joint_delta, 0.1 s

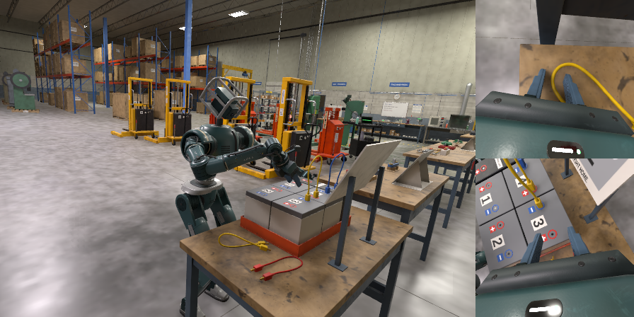R joints 80 43 -59 83 98 -77 -28, 582 -158 334, 27 59 -76, 91 -42 0, 50. L joints 32 66 -52 68 32 -55 85, 459 663 16, 26 59 -76, 91 -42 -2, 36. Torso joints 378. Base. Camera 981 -1222 665, -54 81 -22, 82 56 7

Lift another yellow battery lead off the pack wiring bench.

L499497500496499503500464
